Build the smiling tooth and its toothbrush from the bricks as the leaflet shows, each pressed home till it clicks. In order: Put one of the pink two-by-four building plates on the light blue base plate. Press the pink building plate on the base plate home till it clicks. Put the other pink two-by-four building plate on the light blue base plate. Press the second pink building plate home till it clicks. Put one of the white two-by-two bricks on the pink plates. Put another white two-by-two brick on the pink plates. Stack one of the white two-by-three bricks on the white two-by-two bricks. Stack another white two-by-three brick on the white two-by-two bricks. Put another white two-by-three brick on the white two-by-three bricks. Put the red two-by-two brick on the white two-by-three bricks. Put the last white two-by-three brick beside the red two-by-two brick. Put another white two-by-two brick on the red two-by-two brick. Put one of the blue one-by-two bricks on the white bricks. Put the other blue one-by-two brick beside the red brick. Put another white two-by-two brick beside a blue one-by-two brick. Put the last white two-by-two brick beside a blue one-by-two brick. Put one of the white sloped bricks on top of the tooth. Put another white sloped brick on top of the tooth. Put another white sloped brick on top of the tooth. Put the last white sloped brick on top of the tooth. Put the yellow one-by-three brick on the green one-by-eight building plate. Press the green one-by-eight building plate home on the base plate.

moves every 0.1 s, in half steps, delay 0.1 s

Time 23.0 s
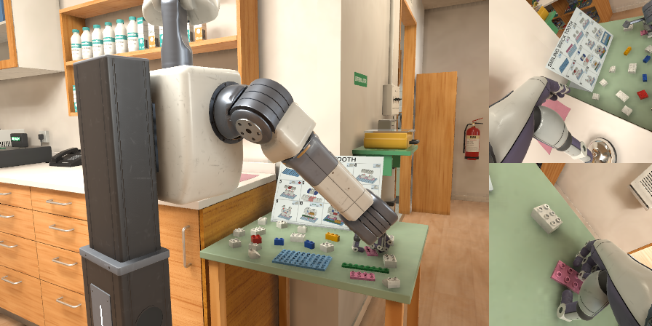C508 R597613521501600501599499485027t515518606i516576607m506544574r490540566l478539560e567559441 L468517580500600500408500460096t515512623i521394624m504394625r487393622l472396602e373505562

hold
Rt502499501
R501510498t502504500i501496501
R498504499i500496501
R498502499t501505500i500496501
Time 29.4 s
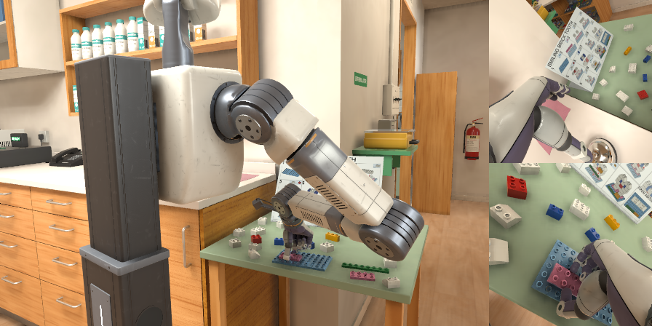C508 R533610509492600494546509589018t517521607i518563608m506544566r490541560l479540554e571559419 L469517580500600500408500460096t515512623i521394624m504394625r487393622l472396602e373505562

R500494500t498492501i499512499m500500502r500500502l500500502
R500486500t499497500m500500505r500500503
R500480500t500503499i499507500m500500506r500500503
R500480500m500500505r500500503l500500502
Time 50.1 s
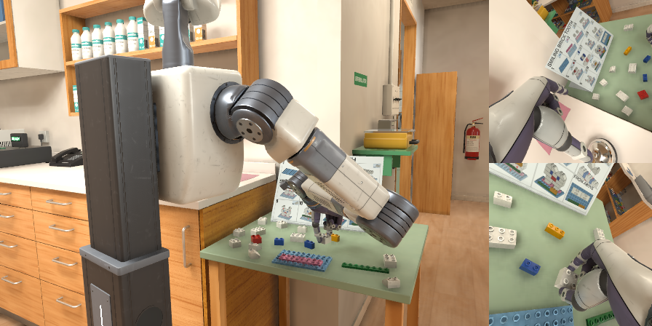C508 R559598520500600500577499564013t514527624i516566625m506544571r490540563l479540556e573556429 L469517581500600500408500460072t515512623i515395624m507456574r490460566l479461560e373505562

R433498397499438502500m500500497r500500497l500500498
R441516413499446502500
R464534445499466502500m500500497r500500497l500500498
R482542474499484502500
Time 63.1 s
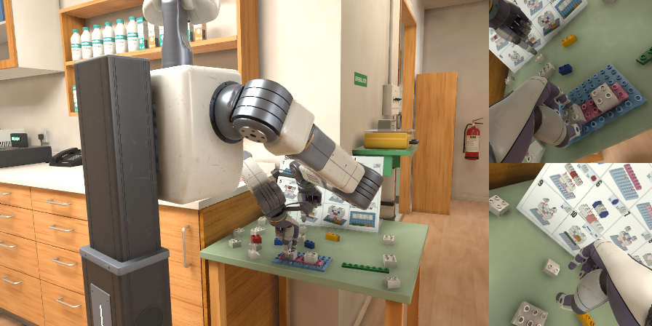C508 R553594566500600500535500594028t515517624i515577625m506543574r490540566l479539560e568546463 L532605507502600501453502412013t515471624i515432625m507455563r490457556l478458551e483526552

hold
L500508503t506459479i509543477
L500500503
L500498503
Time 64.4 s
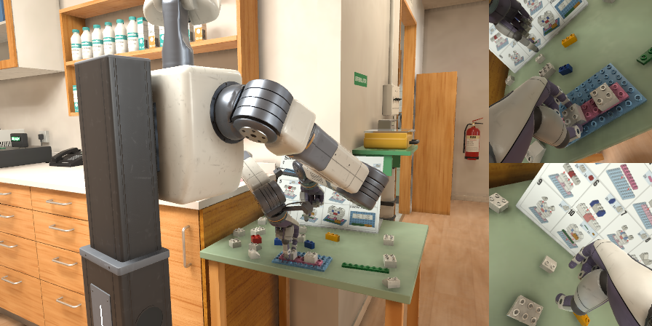C508 R555592563501600500532500595031t515515624i515579625m506543574r490540566l479539560e570545460 L532605507502600501453501412017t515474624i514428625m507455563r490457556l478458551e483526552

R523496457499482502500 L487434530t500508500i501496500m500502507r500501505l500501504e482450537
R522494451500478500500 L475424564500498500500i500501500m500501507r500501503l501501503e457442557
R517496448500472500500 L464426598500496500500m500500505r500499505l500499504e429430577
R507498450500464500500 L458434619l501501504e407432580
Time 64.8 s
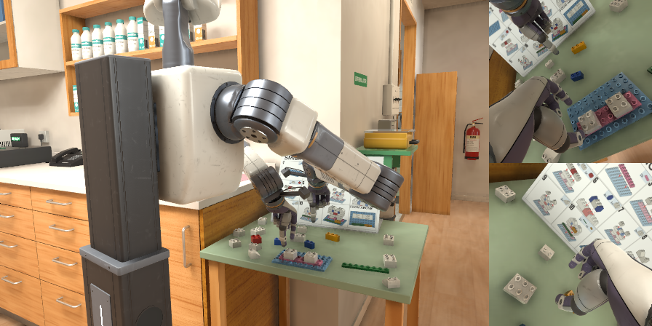C508 R559591555500600500521500598032t515514624i515579625m506543574r490540566l479539560e576544451 L530593512502600501453502412029t515484624i515421625m507457570r490459560l478460555e480518558

R493500460500462500500 L462442629499496502500l501501504e391434578
R479502472500460500500 L467446636r500500502e385436566
R461504485499462502500 L481450638499496502500e391440551
R451506495499462502500 L491454641500496500500r500501501e399448537
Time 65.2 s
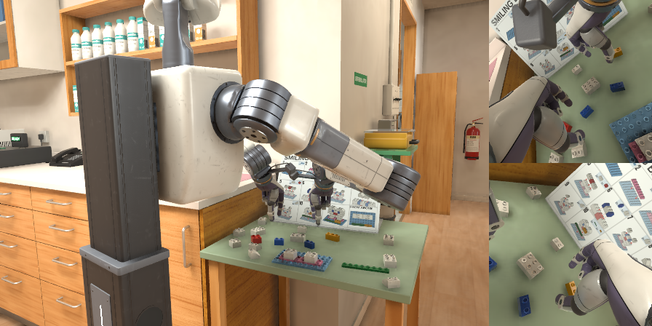C508 R558591547501600500497500600032t515514624i515579625m506543574r490540566l479539560e581541443 L522581536501600500455501410029t515484624i515423625m507456574r490459564l479461559e460505573

R441508508499464502500 L509454640500494500500r500501501e419456524
R440506517500468500500 L526454638502494501500e445464513
R439508521500472500500 L554456628502492501500e486470502
R439508524500476500500 L579460615500492500500e526482492
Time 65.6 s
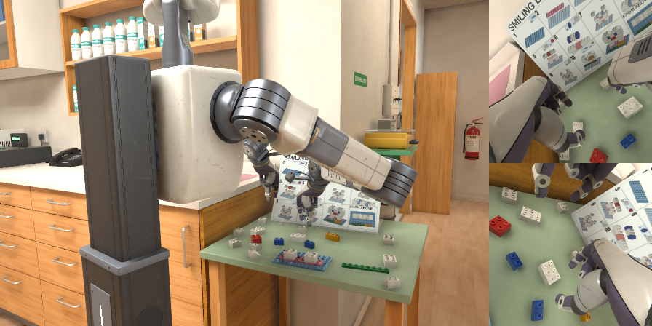C508 R548592548500600500473500596032t515514624i515579625m506543574r490540566l479539560e580541447 L523572563501600500458501409029t515484624i515423625m507456574r490460566l479461559e444496578

R439506527500478500500 L610462590500494500500e560488483
R441510528500480500500 L625468567500494500500e593496470
R443508529500482500500 L631474536500494500500
R441508531500484500500 L626480515
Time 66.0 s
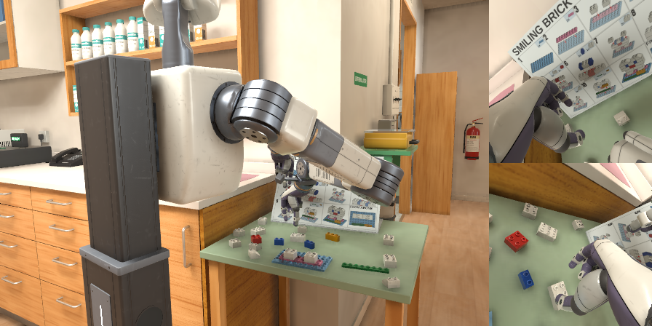C508 R536594553500600500459500591032t515514624i515579625m506543574r490540566l479539560e576542455 L541565582500600500462500407029t515484624i515423625m507456574r490460566l479461559e453493575

R440508533502484501500 L608486496
R441510531502486501500 L580494490501498498500
R443510532500486500500 L547496491
R445510533500488500500
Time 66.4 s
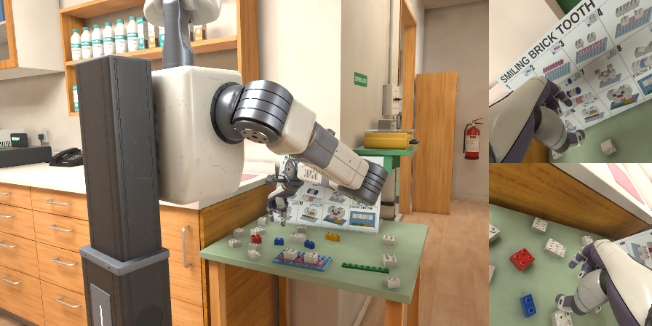C508 R525596559500600500449500586032t515514624i515579625m506543574r490540566l479539560e570543463 L562562584500600499464499407029t515484624i515423625m507456574r490460566l479461559e471496567

R447510533500488500500
R453510529500490500500
R458510526500492500500
R465512523500494500500e470498530
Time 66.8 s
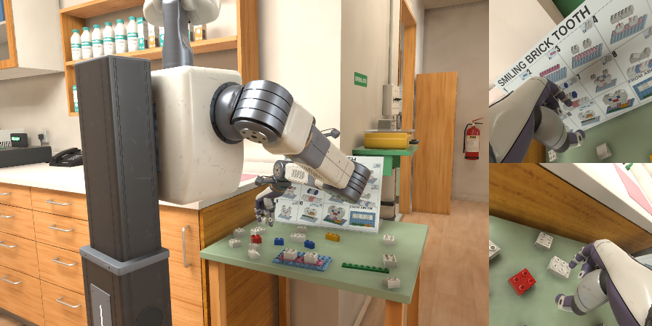C508 R514597565500600500443500582032t515514624i515579625m506543574r490540566l479539560e562544471 L564562583500600500465500406029t515484624i515423625m507456574r490460566l479461559e473496565

R470514520500494500500e475498524
R475514516e478500519
R486516509e484504511
R495516504
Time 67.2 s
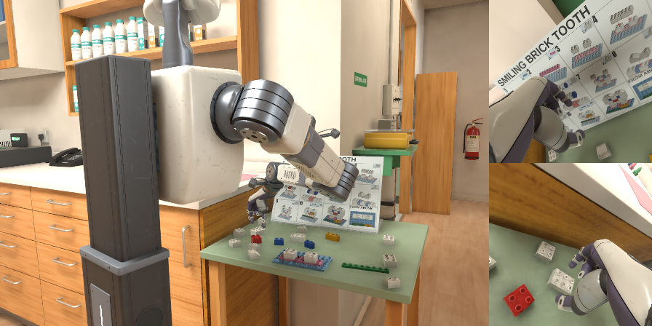C508 R508600569500600499439500580032t515514624i515579625m506543574r490540566l479539560e557544476 L564562583500600500465500406029t515484624i515423625m507456574r490460566l479461559e473496565

R500512500 L500500500
hold
hold
hold
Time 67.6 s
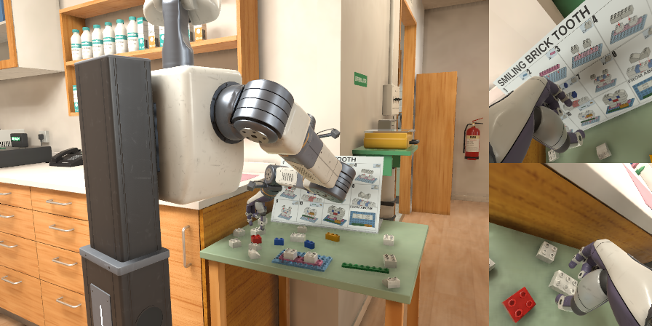C508 R508602569500600500439500580032t515514624i515579625m506543574r490540566l479539560e556545477 L564562583501600500465500406029t515484624i515423625m507456574r490460566l479461559e473496566

R499516502502498501500t500505500i500495500
R499530502
R500532500t500505500i500495500
R502520501t500504500i500495500
R500510500t500504500i500495500
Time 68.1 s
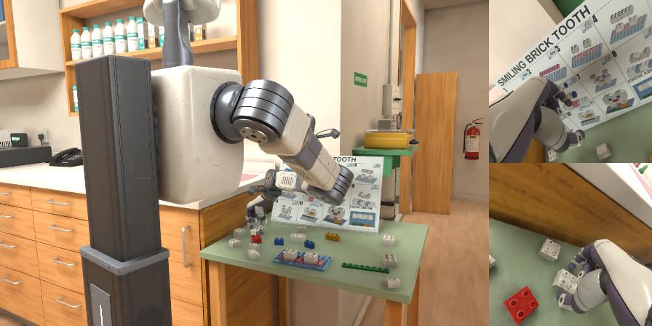C508 R507606569500600500439500579026t515519624i515575625m506543574r490540566l479539560e554547477 L564562583501600500465500406029t515484624i515423625m507456574r490460566l479461559e473496566

R500506500t500504500i500495500
Rt500504500i500495500
Rt500504500i500495500
Rt500504500i500495500
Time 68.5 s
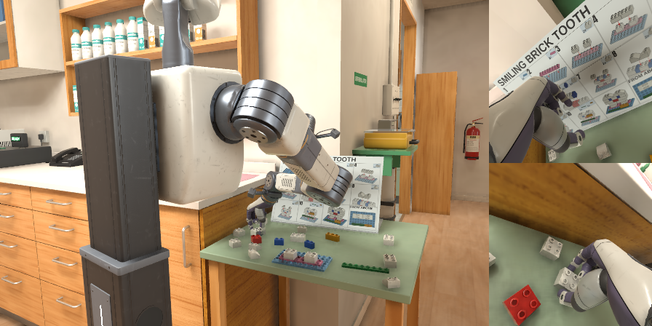C508 R508608570500600500439500579019t515523624i515570625m506543574r490540566l479539560e554547476 L564562583501600500465500406029t515484624i515423625m507456574r490460566l479461559e473496566

R500496500t500501500i500499500
R501476496500502500500t501517496i502483495m500500498r500500498l500500498
R504454488500506500500t503533487i505468486m500500497r500500497l501500497 L498502496
R518442456500522500500t505544479i507459478m500500497 L490508483
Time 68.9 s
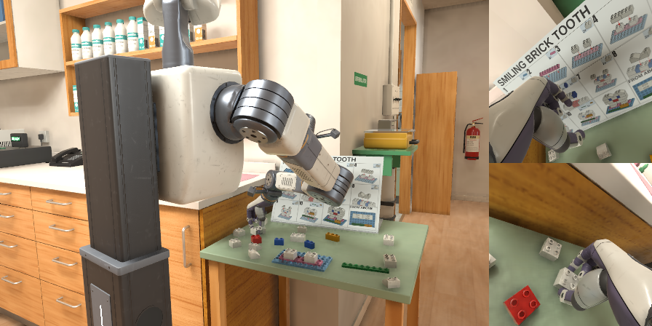C508 R508605569500600500439500579015t515525624i515567625m506543573r490540565l478539559e554547476 L564562583501600500465500406029t515484624i515423625m507456574r490460566l479461559e473496566

R530442420500542500500m500500497r500500497l501501497 L481516466
R546452387498558499500i507458477m500500497r500500497 L468530443e486500509
R549462369500568500500m500500497l501500498 L457544425e488504509
R553474360500574500500t506541480m500500497r500500497l500500498 L448560413
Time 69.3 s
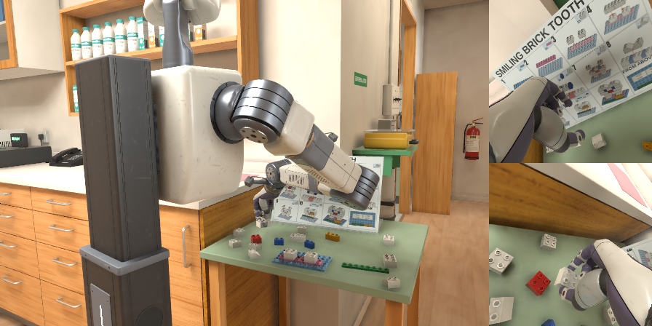C508 R514595553500600500464500593013t514528624i516567625m506544570r490540561l479540556e566546464 L560566575501600500465500406029t515484624i515423625m507456574r490460566l479461559e471496567

R553482357499574502500 L445574411499498502500
R556488357497576500500m500500497r500500497l500500498 L448590413
R555496358497574500500 L453602422e512548491
R550506370498568499500m500500497r500501498l500501498 L466604439
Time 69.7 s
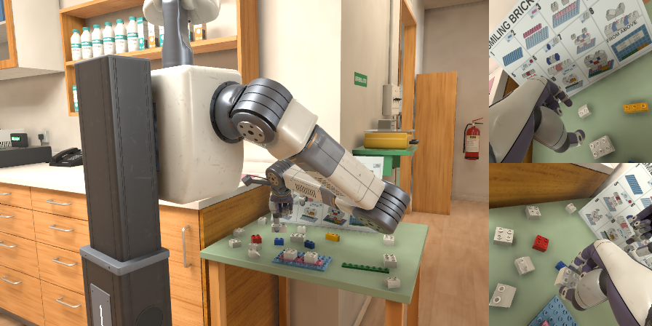C508 R525591526500600501513499599013t514528624i515568625m506544566r491540559l479540553e574553439 L550581559500600500466500406029t515484624i515423625m507456574r490460566l479461559e470502568

R543516390497558500500e499514409 L476598459
R527530428497538500500e496510439 L486582479
R513540467497518500500m500501498r499501499l500501499e493508467 L496562492
R503532490 L500536500
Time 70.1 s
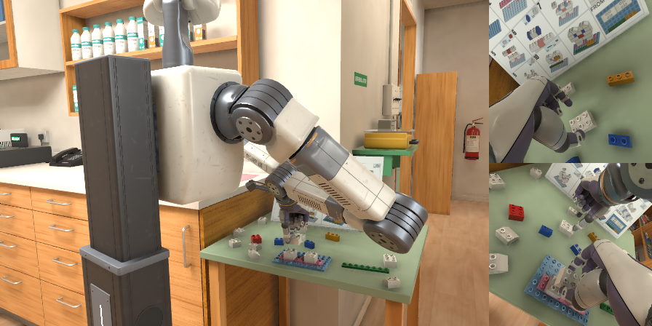C508 R532594508499600501544499590013t514528624i515568625m506544564r491541557l479541552e574556421 L545598551500600500466500406029t515484624i515423625m507456574r490460566l479461559e472512565

R501516498497502498500
R498504499498500499500r500502499
hold
L500500500
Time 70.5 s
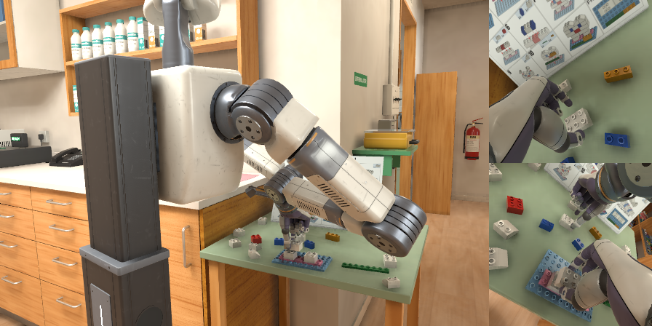C508 R532597507500600500546500589013t514528624i515568625m506545562r490542556l478541551e573557420 L546601551500600500466500406029t515484624i515423625m507456574r490460566l479461559e473515564

R500502500500502500500 L500504500
R497504500501504496500 L500512500
R494506501501504496500 L500520500
R494506501 L498526499
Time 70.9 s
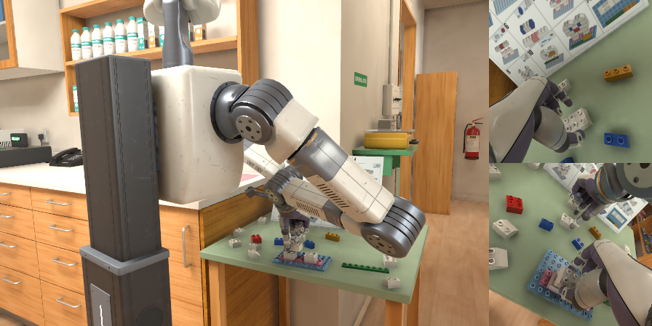C508 R532598507501600500547499588013t514528624i515568625m506545562r490543556l478541551e572558420 L546603551500600500466500406029t515484624i515423625m507456574r490460566l479461559e473515564

R500506500 L500524500
R501506498 L500520500
R501510498 L500512500
R500512500
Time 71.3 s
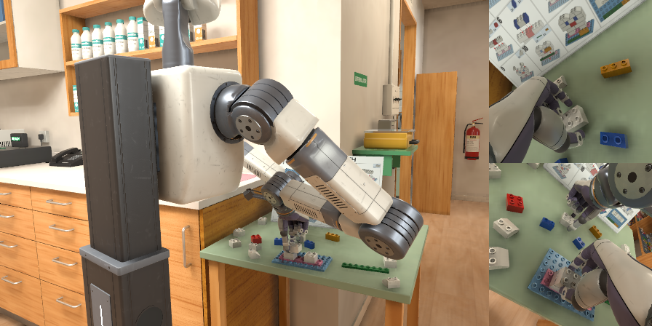C508 R531599507502600500547499588013t514528624i515568625m506545562r490543556l478541551e571558420 L545607551500600499466499406029t515484624i515423625m507456574r490460566l479461559e473518563

R500516500
R500520500
R500522500
hold
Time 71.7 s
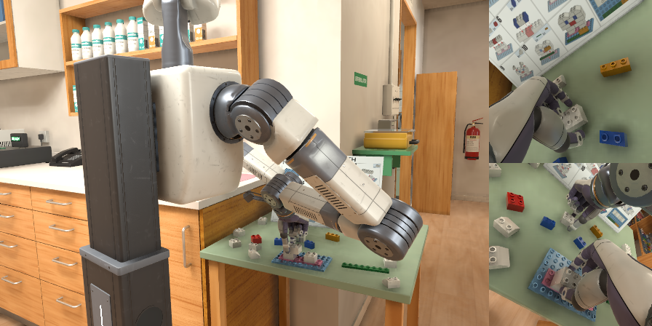C508 R531600507502600501547498588013t514528624i515567625m506545562r490543556l478541551e571559420 L545607551500600500466500406029t515484624i515423625m507456574r490460566l479461559e473519563

R501512498t508541480
R501504498t506541480
R500500500
R500500500
